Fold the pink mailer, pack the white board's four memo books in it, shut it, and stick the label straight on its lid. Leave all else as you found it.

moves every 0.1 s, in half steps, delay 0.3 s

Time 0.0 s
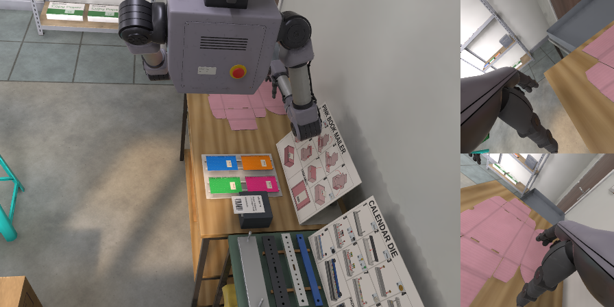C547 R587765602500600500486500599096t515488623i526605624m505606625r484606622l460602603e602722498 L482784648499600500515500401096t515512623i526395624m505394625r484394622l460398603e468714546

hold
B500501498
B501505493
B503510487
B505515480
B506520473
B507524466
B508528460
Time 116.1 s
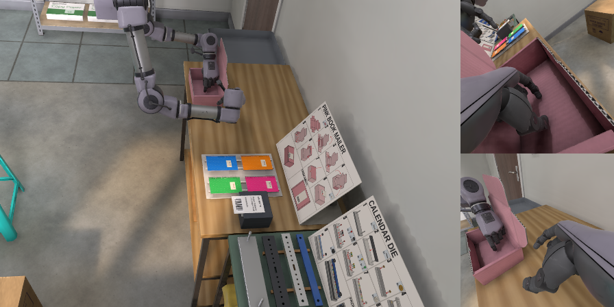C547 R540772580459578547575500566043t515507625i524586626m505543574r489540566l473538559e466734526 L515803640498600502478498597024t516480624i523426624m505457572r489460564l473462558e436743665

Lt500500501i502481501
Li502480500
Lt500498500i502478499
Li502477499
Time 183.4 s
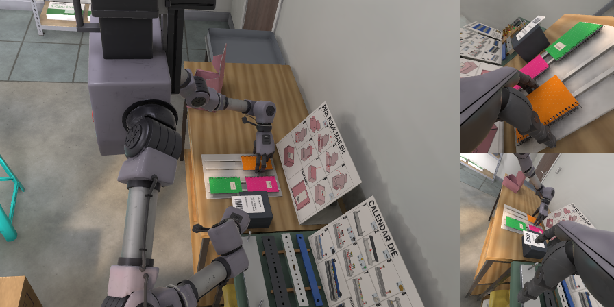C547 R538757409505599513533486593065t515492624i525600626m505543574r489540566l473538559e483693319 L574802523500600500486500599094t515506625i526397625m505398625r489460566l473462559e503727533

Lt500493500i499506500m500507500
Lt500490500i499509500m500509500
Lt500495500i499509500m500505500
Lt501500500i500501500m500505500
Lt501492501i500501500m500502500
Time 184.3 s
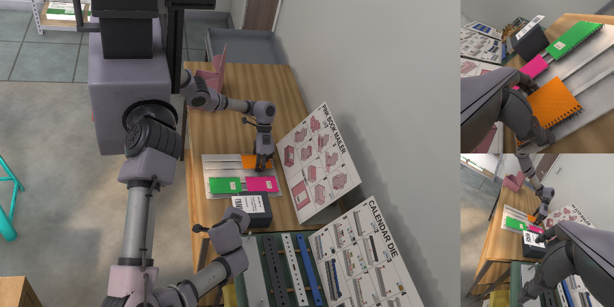C547 R538757409505599513533486593065t515492624i525600626m505543574r489540566l473538559e483693319 L574803523500600500486500599079t515500624i525406625m505406625r489460566l473462559e503727533

Ll500500498
Lr500500497l500500498
hold
L500490500r500499497l500499498
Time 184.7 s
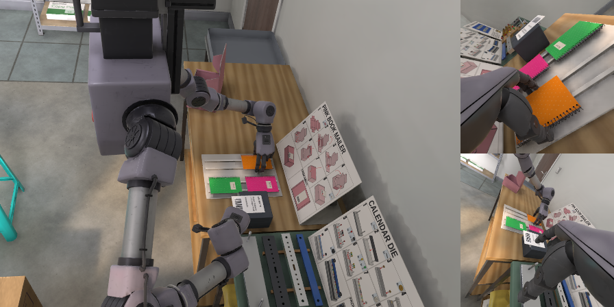C547 R538757409505599513533486593065t515492624i525600626m505543574r489540566l473538559e483693319 L574803523500600500486500599078t514498625i525405626m505405625r489460562l473462556e503727533

L500466500
L500452500
L500454500r500499499l500499498
L493460500
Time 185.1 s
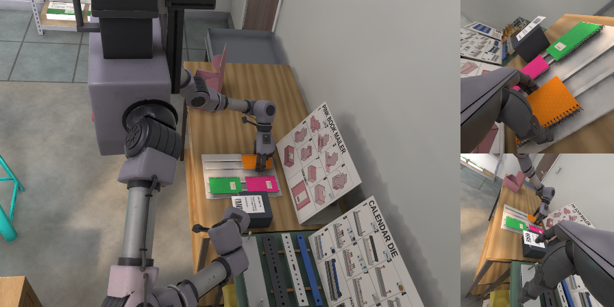C547 R538757409505599513533486593065t515492624i525600626m505543574r489540566l473538559e483693319 L575799523500600500486500599078t514498625i525406626m505406625r488459558l473462553e502728533

L481470505
L462478509498502501500r500499499l500499499
L439478512
L418480515
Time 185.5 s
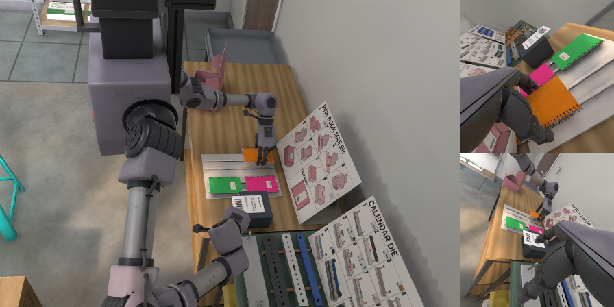C547 R538757409505599513533486593065t515492624i525600626m505543574r489540566l473538559e483693319 L573790523500600501486499599078t514498625i525406626m505406625r488458557l472461551e497730534

L397482521500502500500
L385482525500504500500
L379484527498504501500
L373486529498504501500
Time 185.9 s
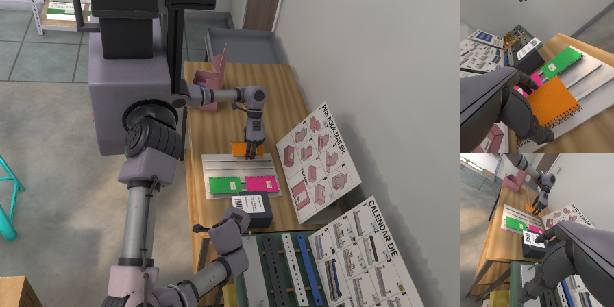C547 R538757409505599514533486593065t515492624i525600626m505543574r489540566l473538559e483693319 L555786526501600501488500599078t514498625i525406626m505406625r488457556l472460551e479735539

L370488531498504501500
L379490532
L387492531498502501500
L400492531
